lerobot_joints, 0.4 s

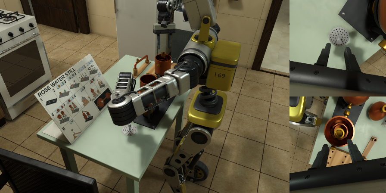R joints 111 55 -84 134 -57 88 -39, 262 -137 324, -11 19 -98, 86 51 0, 46. L joints 82 63 -101 130 -105 78 0, 318 221 113, 0 0 -100, -94 -35 0, 34. Torso joints 457. Base. Camera -114 1033 945, 30 -72 -62, -92 -39 0
{"right_j1.pos": 111.1, "right_j2.pos": 55.2, "right_j3.pos": -84.1, "right_j4.pos": 133.9, "right_j5.pos": -57.1, "right_j6.pos": 87.9, "right_j7.pos": -39.5, "right_grip.pos": 41, "left_j1.pos": 81.6, "left_j2.pos": 62.7, "left_j3.pos": -101.2, "left_j4.pos": 130.3, "left_j5.pos": -105.3, "left_j6.pos": 78.4, "left_j7.pos": -0.2, "left_grip.pos": 31, "t1.pos": 456.8, "forward.pos": 0.0, "left.pos": 0.0, "turn_left.pos": 0.0}

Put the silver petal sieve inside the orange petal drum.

{"right_j1.pos": 109.8, "right_j2.pos": 71.1, "right_j3.pos": -84.9, "right_j4.pos": 133.5, "right_j5.pos": -64.7, "right_j6.pos": 99.1, "right_j7.pos": -49.5, "right_grip.pos": 41, "left_j1.pos": 80.1, "left_j2.pos": 62.5, "left_j3.pos": -105.2, "left_j4.pos": 129.7, "left_j5.pos": -109.4, "left_j6.pos": 74.8, "left_j7.pos": 1.3, "left_grip.pos": 31, "t1.pos": 456.9, "forward.pos": -0.1, "left.pos": 0.0, "turn_left.pos": 0.0}
